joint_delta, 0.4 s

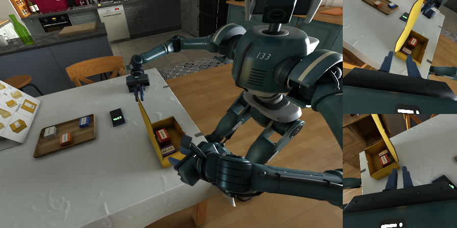R joints 73 62 -75 86 131 -56 -63, 547 -231 917, 27 79 -55, 94 -34 -2, 15. L joints 72 60 -65 93 121 -59 -48, 534 188 960, 25 -79 -56, -95 -32 3, 36. Torso joints 303. Base. Camera 637 470 1392, -25 -71 -66, -91 41 -9

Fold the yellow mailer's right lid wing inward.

R482370542274616326288485 L471397548345617392301503 T497 B500500500
